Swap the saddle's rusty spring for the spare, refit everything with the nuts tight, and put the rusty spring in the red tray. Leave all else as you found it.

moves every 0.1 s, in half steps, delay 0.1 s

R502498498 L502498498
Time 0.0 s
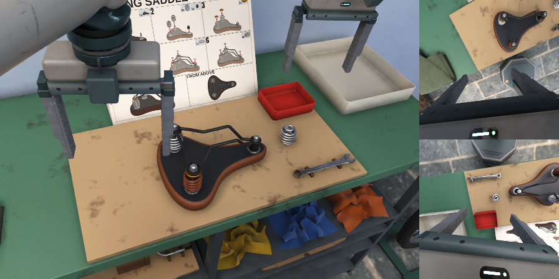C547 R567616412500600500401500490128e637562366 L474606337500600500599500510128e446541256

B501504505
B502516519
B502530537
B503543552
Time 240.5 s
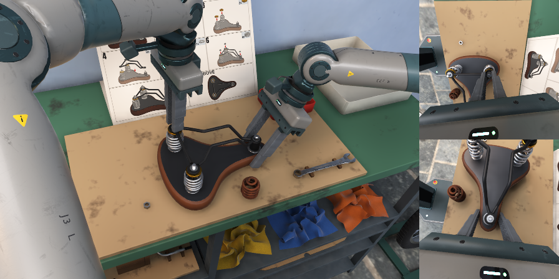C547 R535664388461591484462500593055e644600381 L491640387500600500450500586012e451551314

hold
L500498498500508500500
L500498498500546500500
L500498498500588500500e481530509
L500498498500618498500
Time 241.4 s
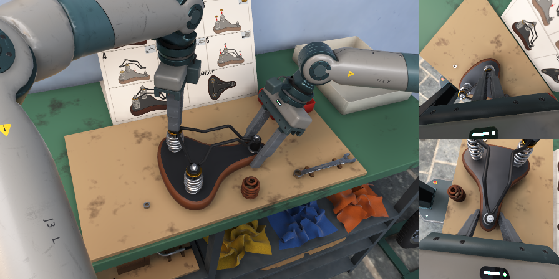C547 R535664388461591484462500593055e644600381 L491640387500600500528500596012e446557315

L500498496498634500500
L500498496498634500500e487536511
L500498496498634500500
L498498496498634500500e491534511
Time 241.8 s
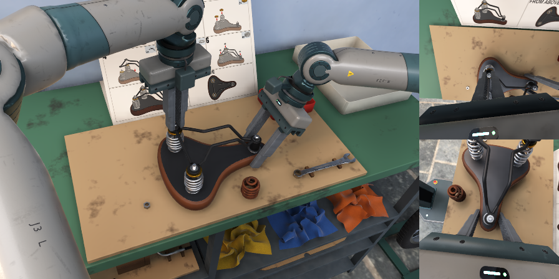C547 R535664388461591484462500593055e644600381 L491640387500600500593500537012e442565317

L498498496498634500500
L498498498500634500500e491534511
L498498498500634500500
L498498498500634500500e495530510
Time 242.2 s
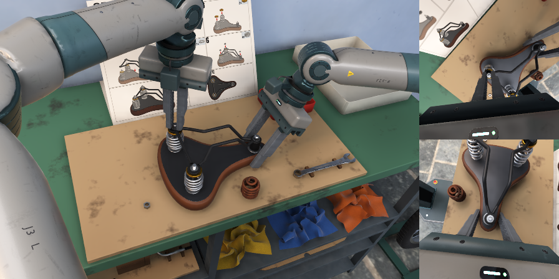C547 R535664388461591484462500593055e644600381 L491640387500600500595500468012e440569318

L498498496500636500500
L498498496500636500500e495528508
L498498498500634500500
L498498498500634500500e497526508
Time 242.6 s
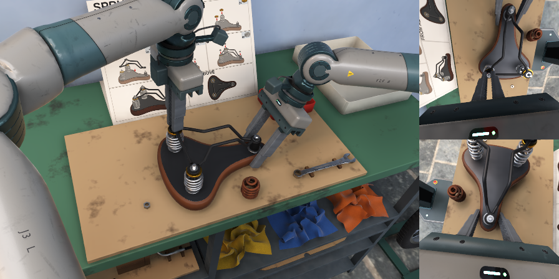C547 R535664388461591484462500593055e644600381 L491640387500600500542500409012e439574319

L498498498500634500500
L498498498500634500500e498522506
L498498498500634500500
L498498498500634500500
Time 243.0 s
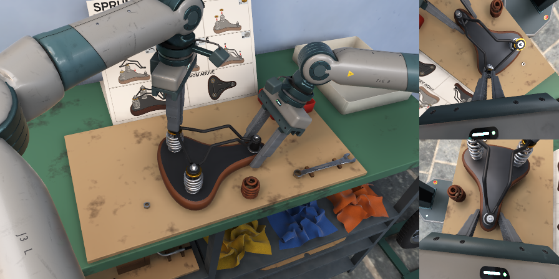C547 R535664388461591484462500593055e644600381 L491640387500600500464500407012e438578320

L498498496500636500500e499524508
L498498496500636500500
L500498496500628500500
L500498496500590500500e502512504
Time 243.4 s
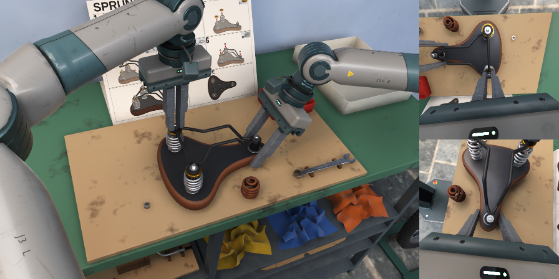C547 R535664388461591484462500593055e644600381 L491640387500600500408500461012e438582321

hold
L500498498500516500500
hold
hold
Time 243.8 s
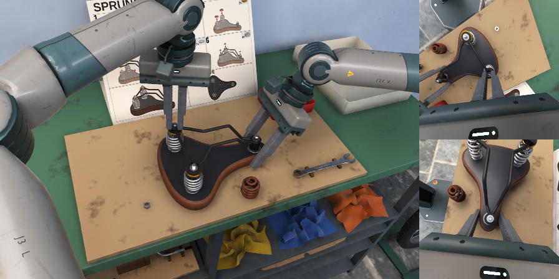C547 R535664388461591484462500593055e644600381 L491640387500600500400500500012e438583321

hold
L500498498500500500510
L500498496500500500508
hold
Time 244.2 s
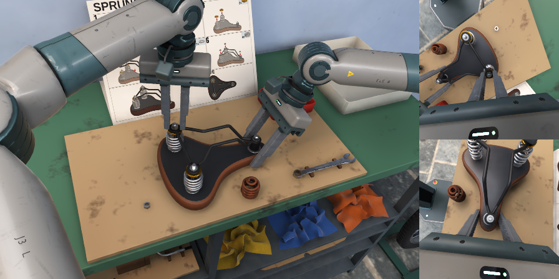C547 R535664388461591484462500593055e644600381 L491640387500600500400500500021e438583321

L498498496
L498498498500476500500
L498498498500432500500
L500498498500394500500e504492500
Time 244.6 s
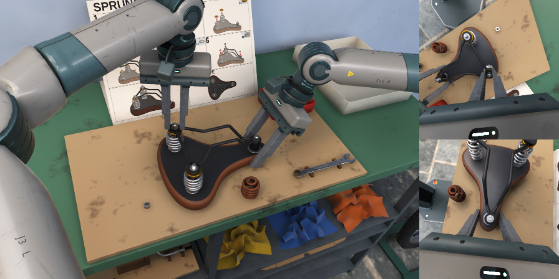C547 R535664388461591484462500593055e644600381 L491640387500600500400500493020e438583321

L500498498500374500500
L500498496500368500500e504480496
L498498496500366500500
L498496496502364500500
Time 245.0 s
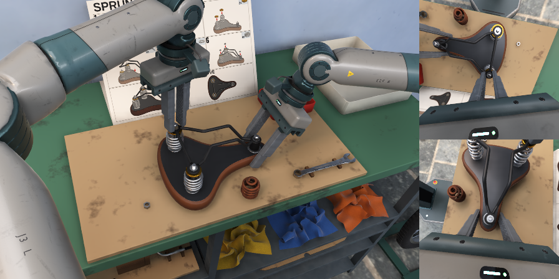C547 R535664388461591484462500593055e644600381 L491640387500600500431500428020e438581321

L498496498502364500500e504480496
L500498498500366500500
L500498498500366500500e510478499
L500498498500366500500
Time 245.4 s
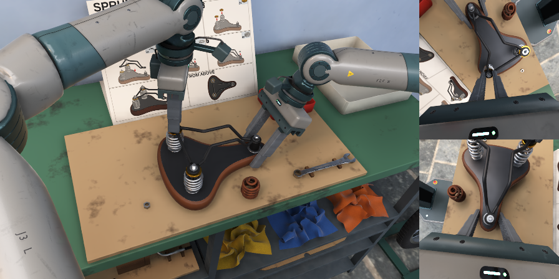C547 R535664388461591484462500593055e644600381 L491640387500600500504500400020e438577320

L498496498500366500500e510476497
L498498496500366500500
L498496496500364500500
L500498496500364500500e510476497
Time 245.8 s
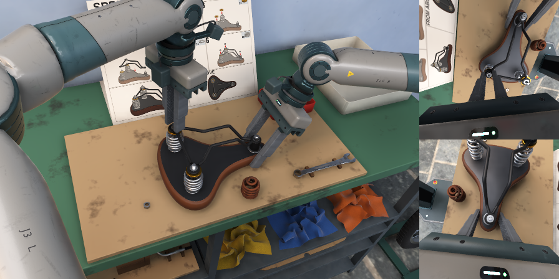C547 R535664388461591484462500593055e644600381 L491640387500600500575500434020e440572319

L500498498500366500500
L500498498500366500500e514474497
L500498498500366500500
L498498498502366500500e516470495
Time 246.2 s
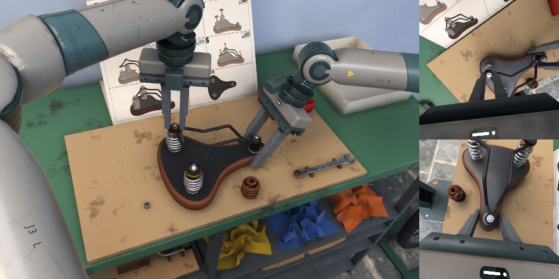C547 R535664388461591484462500593055e644600381 L491640387500600500600500508020e441568318

L498498498502366500500
L500496496502366500500e518468495
L500498496500364500500
L500498496500364500500e524468496
